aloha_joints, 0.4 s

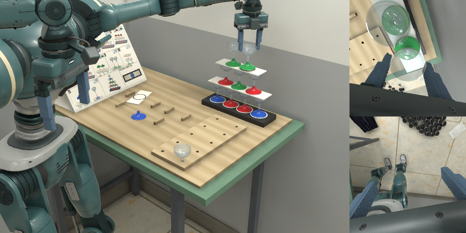R joints -10 126 36 122 -49 88 -134, 319 -268 416, 0 0 -100, 0 -100 0, 110. L joints 94 61 -83 46 -96 99 -72, 497 588 291, 0 0 -100, 84 55 0, 55. Torso joints 501. Base. Camera 804 -887 807, -33 81 -48, 93 37 -1
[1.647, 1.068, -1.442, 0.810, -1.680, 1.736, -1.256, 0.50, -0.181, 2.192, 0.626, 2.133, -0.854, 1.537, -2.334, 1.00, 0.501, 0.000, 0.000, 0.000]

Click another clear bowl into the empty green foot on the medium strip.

[1.637, 1.065, -1.442, 0.805, -1.677, 1.725, -1.257, 0.40, -0.181, 2.192, 0.626, 2.134, -0.854, 1.536, -2.334, 1.00, 0.501, 0.000, 0.000, 0.000]
